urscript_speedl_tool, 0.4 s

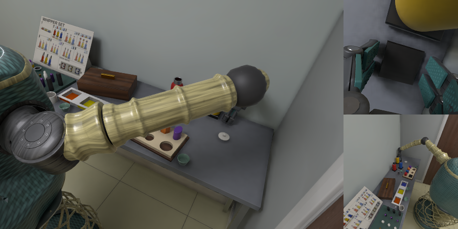R 391 744 925, -14 99 8, 44 -1 90, 72. Base. Camera 765, 7 63 77, 99 -10 0

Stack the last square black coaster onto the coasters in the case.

speedl(in_tool([0.000, 0.001, 0.001, 0.00, 0.00, 0.00]), a=5)
rq_move(154)
set_base([0.000, 0.000, 0.000])
